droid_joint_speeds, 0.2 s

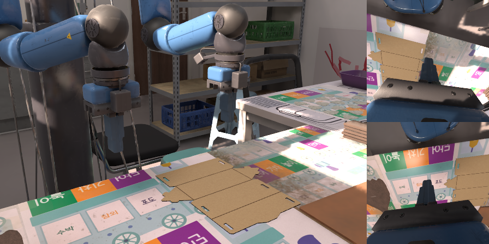R joints -13 -5 111 0 -106 21, 393 -142 115, 0 0 -100, 14 99 0, 0. L joints -10 1 104 0 -106 2, 436 155 116, 0 0 -100, 14 99 0, 0. Torso joints 748. Base. Camera 948 -509 377, -67 67 -32, 71 71 0

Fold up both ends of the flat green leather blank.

[-0.01, -0.01, 0.01, 0.00, 0.00, 0.01, 1.00, 0.01, -0.01, 0.02, 0.00, 0.00, -0.01, 1.00, 0.000, 0.153, 0.121, -0.12]
